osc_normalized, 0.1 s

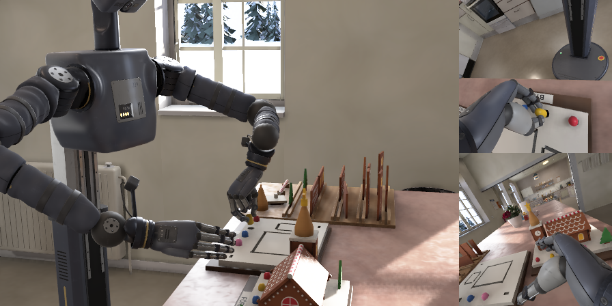R 533 -234 1024, 13 89 -44, 98 -4 20, 96, tips 15 -12 123, 21 106 124, 4 106 125, -13 107 122, -28 104 102. L 448 86 967, 16 23 -96, 55 79 28, 10, tips 16 -32 124, 24 -58 125, 7 -56 126, -10 -43 56, -22 -41 51. Base. Camera 1211 -1239 1480, -51 83 -22, 85 52 -2

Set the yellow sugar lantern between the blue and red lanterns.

[0.000, 0.000, 0.000, 0.000, 0.000, 0.000, -1.00, 0.000, 0.000, 0.000, 0.000, 0.000, 0.000, 0.000, 0.000, 0.000, 0.000, 0.000, 0.000, 0.000, 0.000, 0.000, 0.003, 0.007, -0.019, 0.017, -0.024, -0.007, 1.00, 0.000, 0.000, 0.000, 0.000, 0.000, 0.000, 0.000, 0.000, 0.000, 0.000, 0.000, 0.000, 0.000, 0.000, 0.000, 0.000, 0.000, 0.000]
